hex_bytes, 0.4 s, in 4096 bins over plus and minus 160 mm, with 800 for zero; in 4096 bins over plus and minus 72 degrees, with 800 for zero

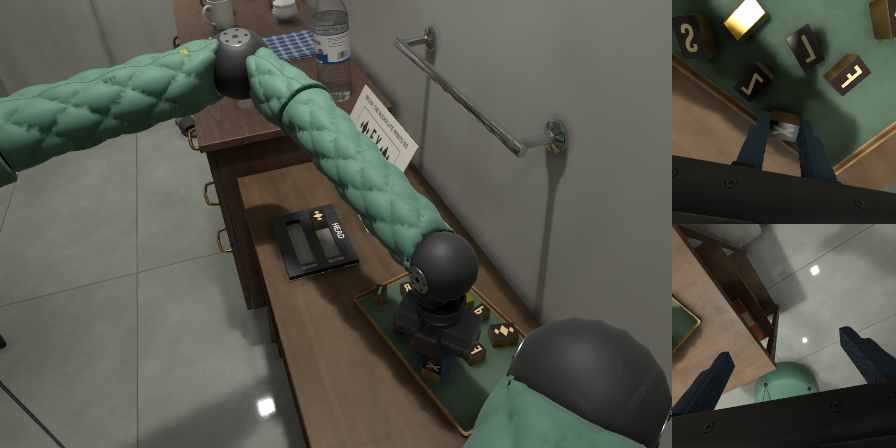R 129 493 175, 0 100 0, 0 0 -100, 110. L 104 678 474, 0 100 0, 85 0 -53, 29. Camera 711, -4 64 77, 100 7 0

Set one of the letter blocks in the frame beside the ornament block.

8008008008008008000008C66B25CC7FD7F4940DDB
